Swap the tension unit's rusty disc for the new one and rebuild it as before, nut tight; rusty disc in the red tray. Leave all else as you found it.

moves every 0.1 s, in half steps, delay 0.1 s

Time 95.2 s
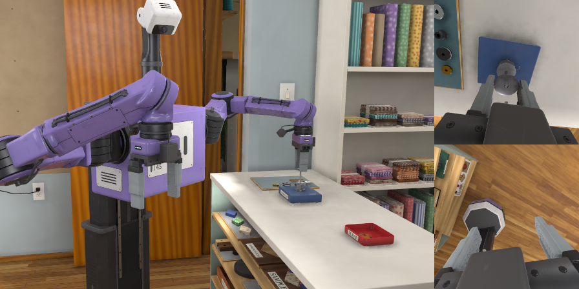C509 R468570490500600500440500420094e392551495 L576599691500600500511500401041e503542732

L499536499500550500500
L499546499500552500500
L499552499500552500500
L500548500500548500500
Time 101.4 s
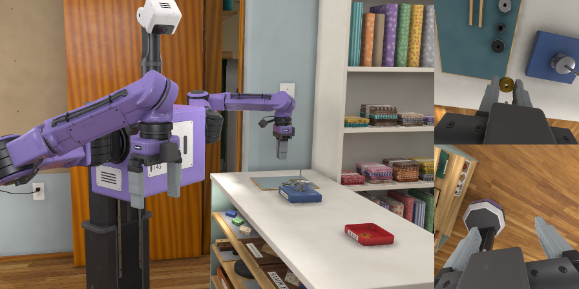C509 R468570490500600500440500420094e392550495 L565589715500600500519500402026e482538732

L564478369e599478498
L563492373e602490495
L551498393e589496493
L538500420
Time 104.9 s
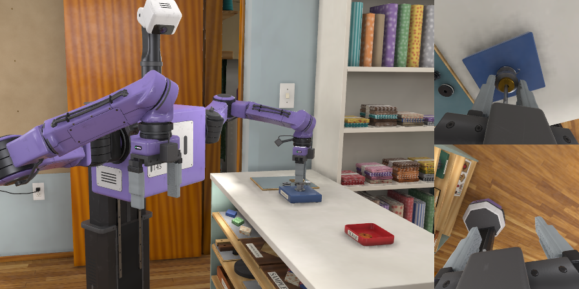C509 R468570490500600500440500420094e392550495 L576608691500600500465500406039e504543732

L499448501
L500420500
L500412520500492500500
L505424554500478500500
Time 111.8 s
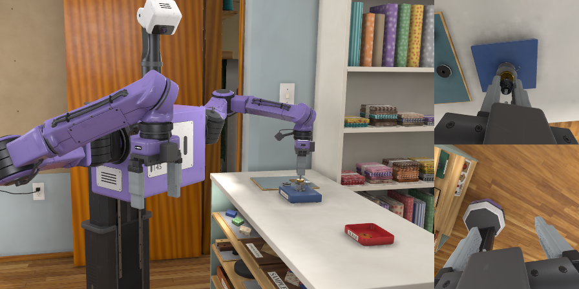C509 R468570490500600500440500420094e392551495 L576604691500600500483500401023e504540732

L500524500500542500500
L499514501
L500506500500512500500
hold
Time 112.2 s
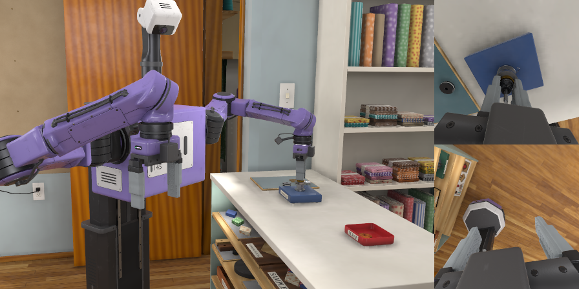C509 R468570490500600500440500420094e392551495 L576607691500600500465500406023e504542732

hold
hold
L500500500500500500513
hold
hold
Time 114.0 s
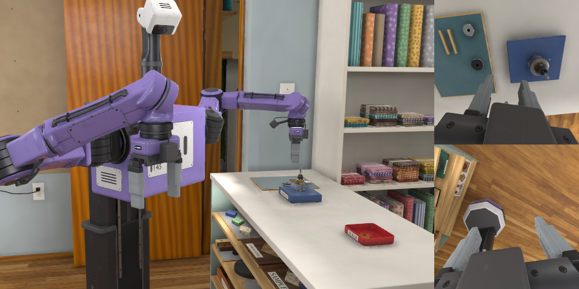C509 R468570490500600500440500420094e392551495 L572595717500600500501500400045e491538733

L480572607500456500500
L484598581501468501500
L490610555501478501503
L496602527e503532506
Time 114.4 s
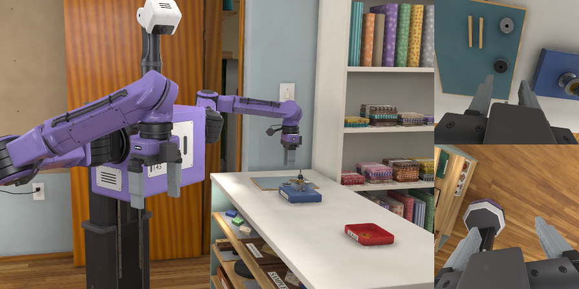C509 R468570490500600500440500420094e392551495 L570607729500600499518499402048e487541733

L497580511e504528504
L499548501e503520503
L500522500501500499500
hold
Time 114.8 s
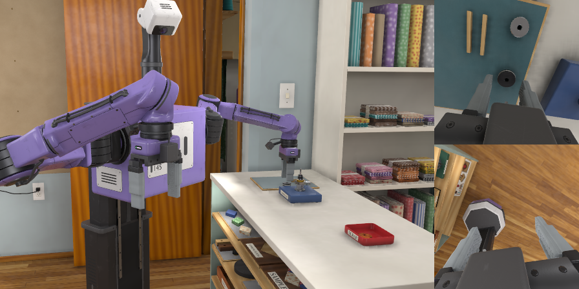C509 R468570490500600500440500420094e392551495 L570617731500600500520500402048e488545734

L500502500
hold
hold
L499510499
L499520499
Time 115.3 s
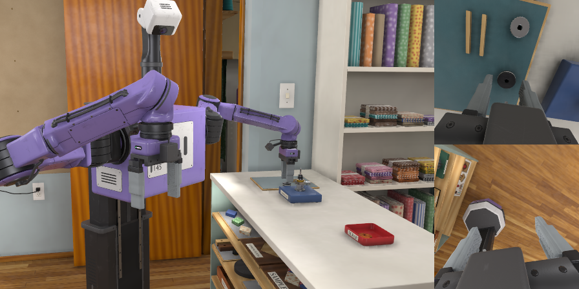C509 R468570490500600500440500420094e392551495 L570618731500600500520500402048e488545734

L499528499
L500530500
L500522500
hold
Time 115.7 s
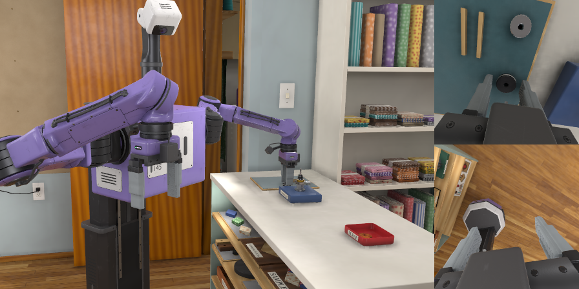C509 R468570490500600500440500420094e392551495 L570622731500600500520500402048e489546734

hold
L500500500500500500476
L500500500
hold
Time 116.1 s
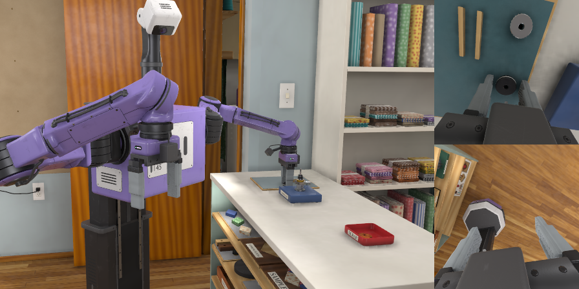C509 R468570490500600500440500420094e392551495 L570623730500600500520500402033e489546734

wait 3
L499486501
L500468500
L499438499
L500412497e490474496
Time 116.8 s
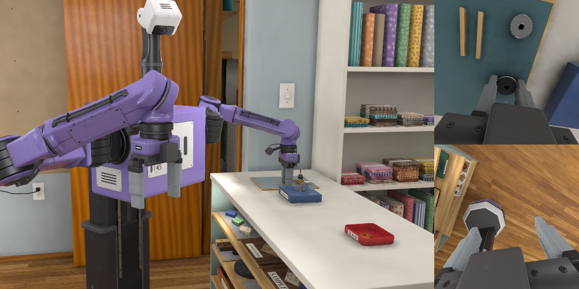C509 R468570490500600500440500420094e392551495 L570619731500600500520500402033e488545734

L501390490e489468494
L503376480e493462493
L506374466e500456492
L509376452
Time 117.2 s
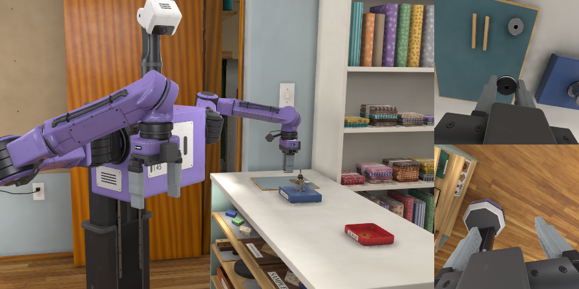C509 R468570490500600500440500420094e392551495 L570601728500600500520500402033e486539733

L513394428
L516414405
L520444384
L522470374
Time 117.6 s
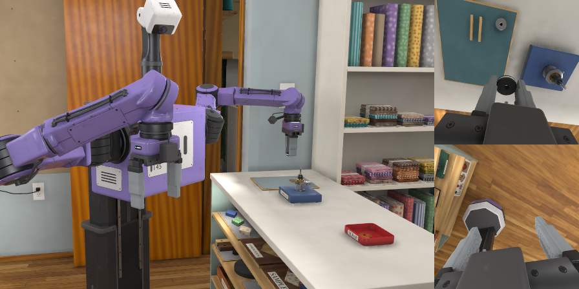C509 R468570490500600500440500420094e392550495 L572587718500600500520500402033e490532731

L523488373
L520498381
L517500404
L512500429
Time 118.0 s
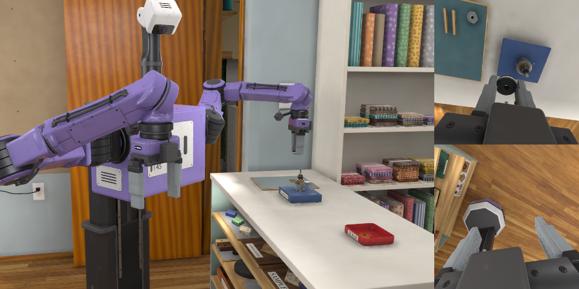C509 R468570490500600500440500420094e392550495 L575584699500600501520501402033e498529729

L506500458
hold
L501500493
hold
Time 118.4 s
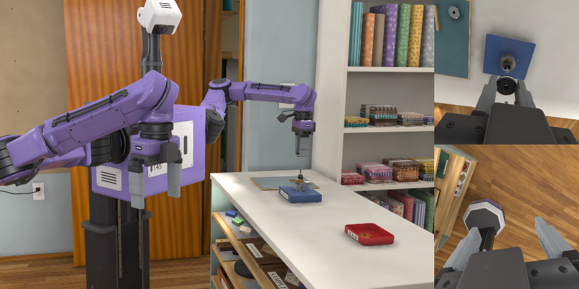C509 R468570490500600500440500420094e392550495 L576584691500600500520500402033e501528729

hold
L500512500
L500524500
L500542500
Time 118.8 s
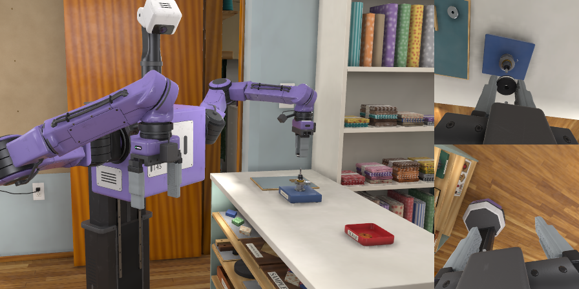C509 R468570490500600500440500420094e392550495 L576586691500600500520500402033e501529729

L500554500e504522507
L500552500
L500544500
L500534500
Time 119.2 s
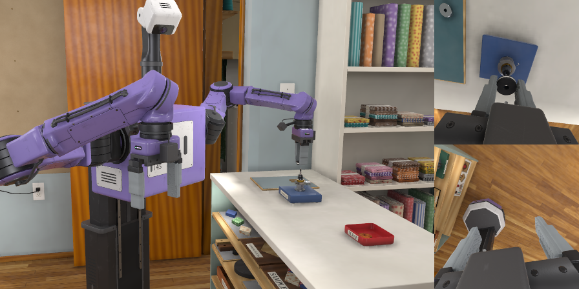C509 R468570490500600500440500420094e392551495 L576594691500600500520500402033e502532730

L500528500500502500500
L500524500500516500500
L500524500500530500500
L500524500500542500500
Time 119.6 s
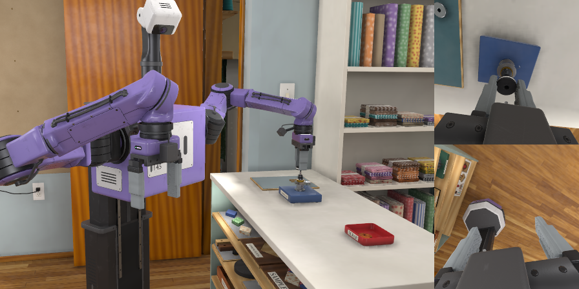C509 R468570490500600500440500420094e392551495 L576598691500600500513500401033e503533730

L500524500500548500500
L500520500500550500500
L499522501500550500500
L500522500499536501500
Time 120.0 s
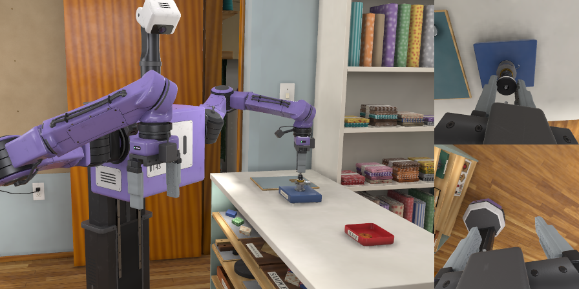C509 R467570490500600500440500420094e392550495 L576599691501600500488500401033e503536731

L501522501500522503500
hold
hold
hold
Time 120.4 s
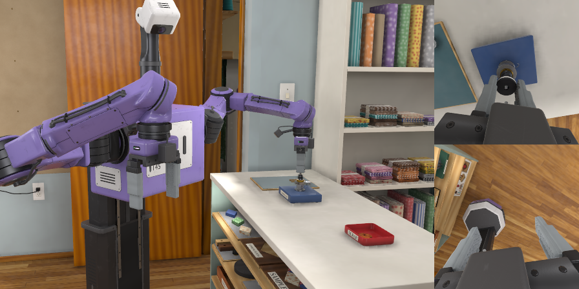C509 R467570490500600500440500420094e392551495 L576599691501600501478501402033e503537731

L501510501
L501500501499498501500
L501498501499492501500
L501498501499484501500
L499498501500472500500
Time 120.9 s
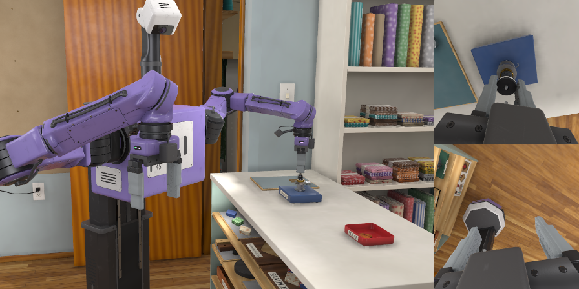C509 R468570490500600500440500420094e392551495 L577600691500600500480500402033e503537731

L499502501500464500500
L500508500500458500500
L500512500500456500500
L500514500500456500500
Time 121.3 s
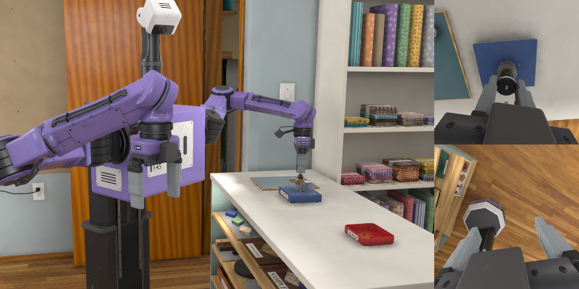C509 R468570490500600500440500420094e392551495 L576600691500600500499500400033e503535731

L500512500500462500500
L500508500500472500500
hold
hold
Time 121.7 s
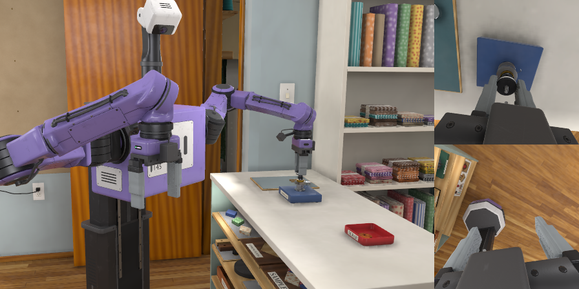C509 R468570490500600500440500420094e392551495 L576602691500600500518500402033e503534730

hold
hold
L500500500500500500513
hold
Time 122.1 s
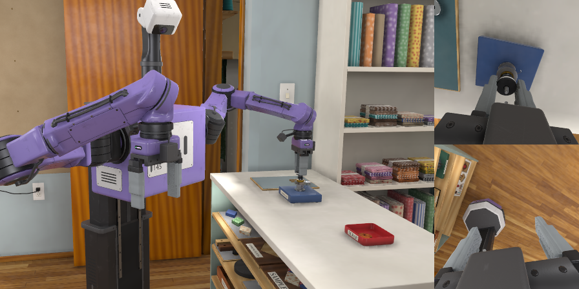C509 R468570490500600500440500420094e392551495 L577602692500600500520500402034e503534730

hold
hold
L500498500
L499486499
L500470503
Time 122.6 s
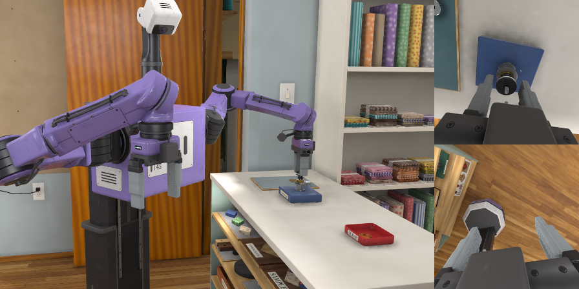C509 R468570490500600500440500420094e392551495 L577601691500600500520500402046e503534730

L506450517
L513440538500500500497
L525452571
L534474599
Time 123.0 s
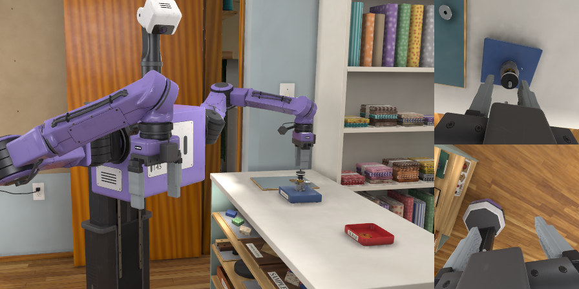C509 R468570490500600500440500420094e392551495 L578593696500600500520500402043e502532730

L541496620
L543508629
L545520630
L545530627501500499497
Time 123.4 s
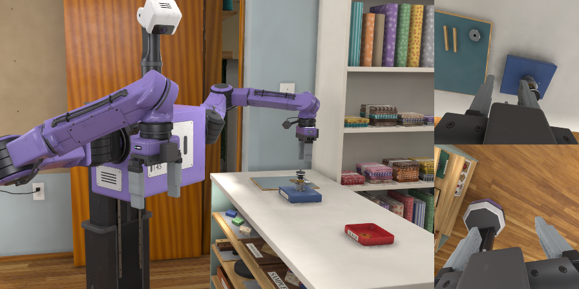C509 R468570490500600500440500420094e392551495 L585593715500600499520499402043e503534731

L541554615
L535576601
L525596574
L517604548
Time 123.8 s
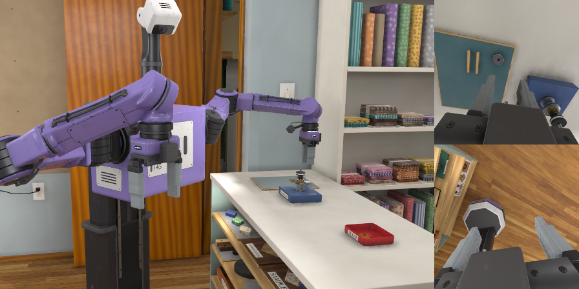C509 R468570490500600500440500420094e392551495 L591603731500600499520499402040e508539731

L510592524
L504572510
L501544501
hold
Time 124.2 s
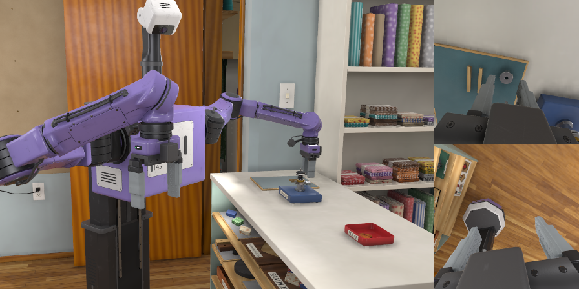C509 R468570490500600500440500420094e392551495 L592616735500600500520500402040e510543731

hold
hold
hold
L500510500
L499522499
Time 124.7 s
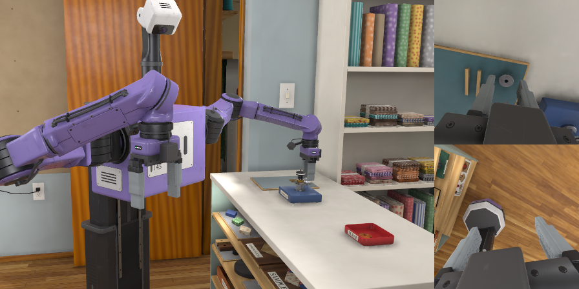C509 R468570490500600500440500420094e392551495 L592617734500600500520500402040e510543731

L499530499
L499532499
L500524500
hold
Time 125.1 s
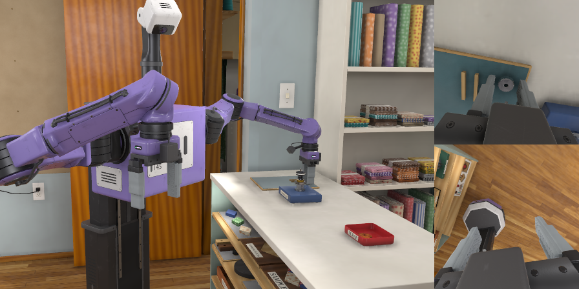C509 R468570490500600500440500420094e392551495 L592622734500600500520500402040e511544731

L500504500
L500500500500500500476
hold
hold
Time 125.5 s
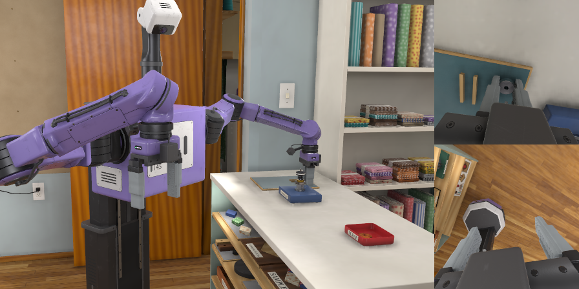C509 R468570490500600500440500420094e392551495 L592622734500600500520500402024e511544731

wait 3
L499482499
L499462499
L499426499500498500500
L497396494500494500500
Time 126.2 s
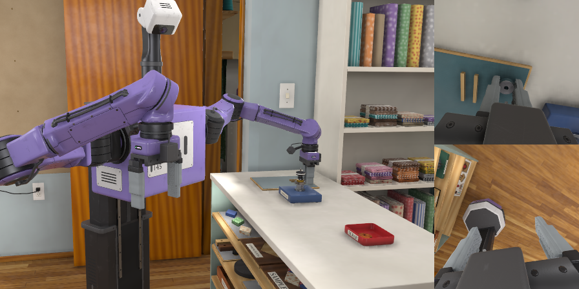C509 R468570490500600500440500420094e392551495 L592618734500600500520500402024e510543731

L494372486500486500500
L489362472500474500500e479466499
L480368449499450501500
L473384425499426501500
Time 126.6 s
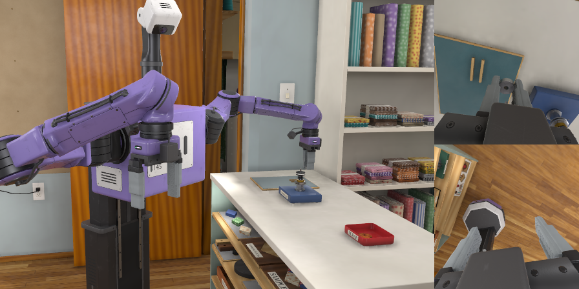C509 R468570490500600500440500420094e392551495 L591600732501600500529500404024e506537731

L465416402499402501500
L461450387499386501500
L458478375499378501500
L457492374499376501500
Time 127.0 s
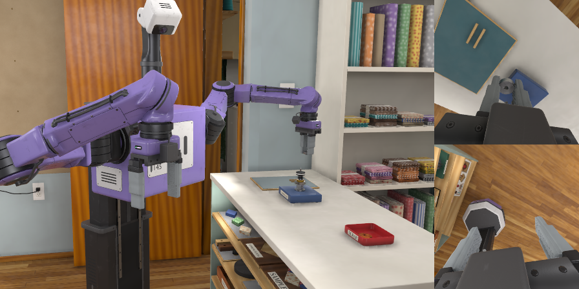C509 R468570490500600500440500420094e392551495 L586587717501600500572500430024e502526728

L457500377499378501500e486424463
L458502384499384501500e492430460
L465502402497404500500
L473502428497426500500
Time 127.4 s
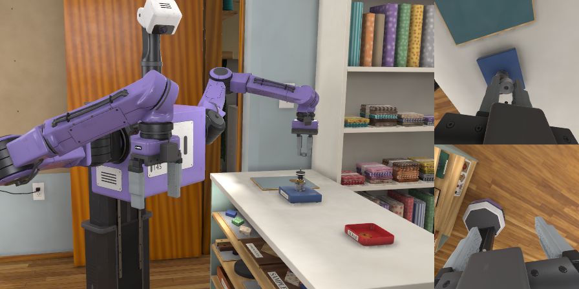C509 R468570490500600500440500420094e392551495 L579586699500600501599500487024e500514722

L485502456499456499500
L493502479500476500500
hold
hold
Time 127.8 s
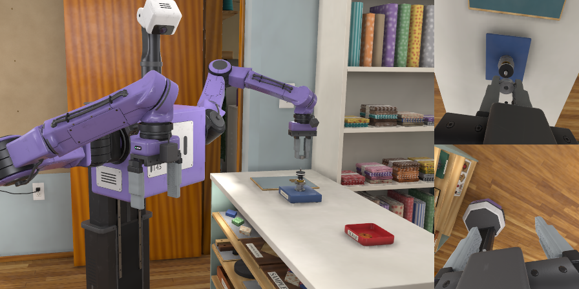C509 R468570490500600500440500420094e392551495 L577587691500600500599500513024e500511719

hold
hold
L499518499
L499536501
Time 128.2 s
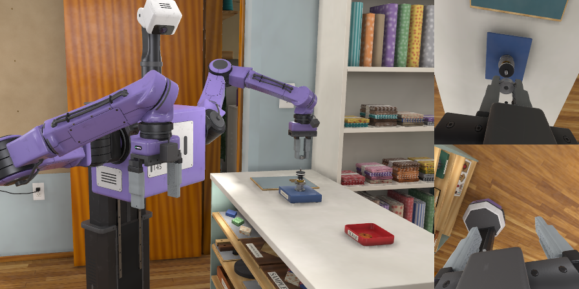C509 R468570490500600500440500420094e392551495 L577588691500600500599500514024e500511719

L499548501
L499548501
L500538500
L500530500
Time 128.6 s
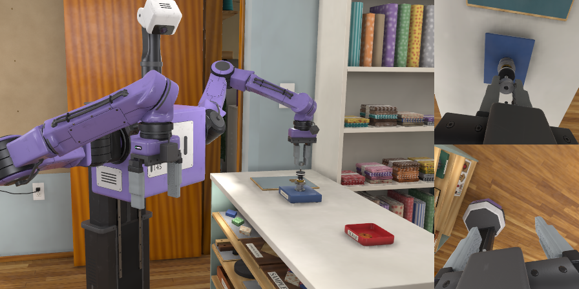C509 R468570490500600500440500420094e392551495 L576594691500600500599500514024e502512720

L500522500
L500520500
hold
hold
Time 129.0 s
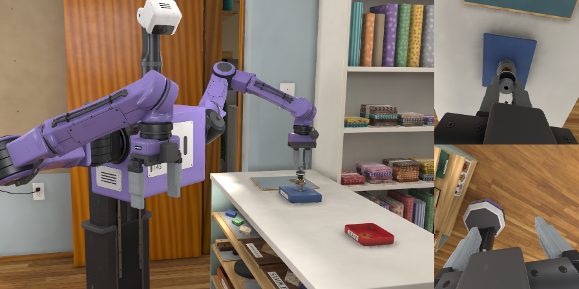C509 R468570490500600500440500420094e392551495 L576598692500600500599500514024e503513720

hold
hold
L500502500500550500500
L500502500500598500500
L500502500500640500500
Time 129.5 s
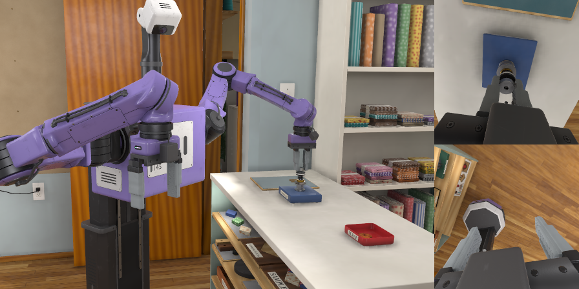C509 R468570490500600500440500420094e392551495 L576598692500600500600500503024e503516722

L500502500500656500500
L500502500500662500500
L499502499500664500500
L499502499499664501500
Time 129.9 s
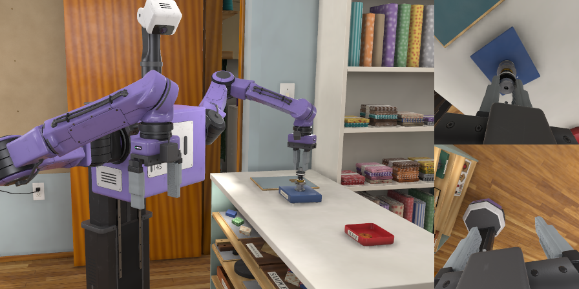C509 R468570490500600500440500420094e392551495 L576598692500600500571500429024e502525727

L499502499499664501500
L499502499500664500500
L499502499500664500500
L499502499500664500500
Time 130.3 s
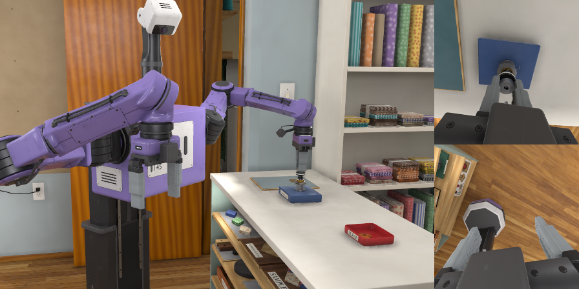C509 R468570490500600500440500420094e392551495 L577598691500600500490500401024e503534731

L500502500500662500500
L500502500500662500500
L500502500500662500500
L500502500500664500500
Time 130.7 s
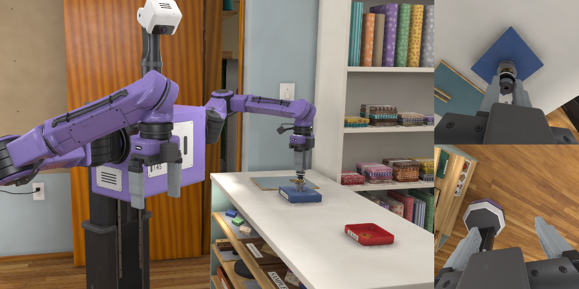C509 R468570490500600500440500420094e392551495 L576598691500600500417500444024e503542732

L499502501500664500500
L499502501500664500500
L499502501500662500500
L500502500500662500500
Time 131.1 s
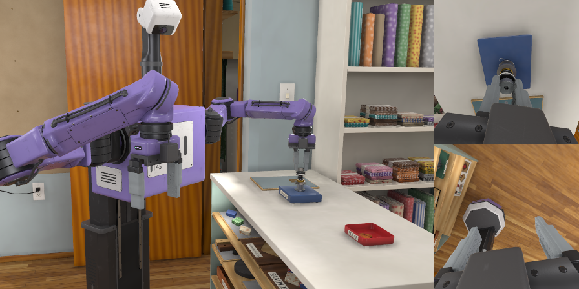C509 R468570490500600500440500420094e392551495 L576598691500600500408500539024e504549733

L500502500500662500500
L500502500500664500500
L500502500500664500500
L500502500500664500500
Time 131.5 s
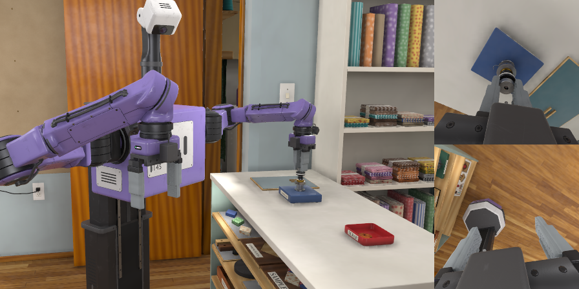C509 R468570490500600500440500420094e392551495 L576598691500600500461500592024e505555733

L500502500500656500500
L500502500500614500500
L500502500500566500500
hold
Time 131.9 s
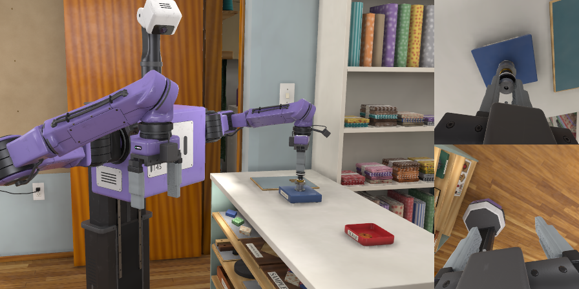C509 R468570490500600500440500420094e392551495 L576598691500600500536500593024e505560733

hold
hold
hold
L500502500500500500510
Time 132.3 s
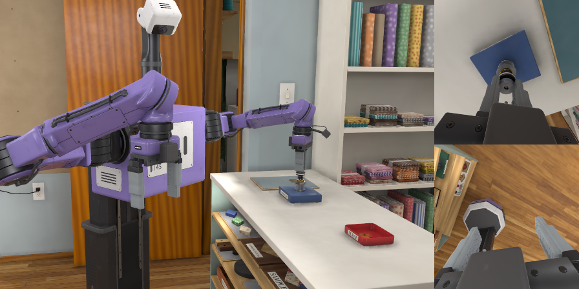C509 R468570490500600500440500420094e392551495 L576598691500600500543500590024e505561733

hold
hold
hold
L500498500500472500500
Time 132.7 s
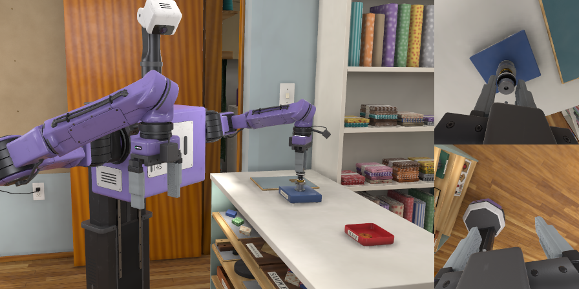C509 R468570490500600500440500420094e392551495 L576598691500600500543500590034e505561733

L500498500500428500500
L500498500500384500500
L500498500500358500500
L500498500500348500500
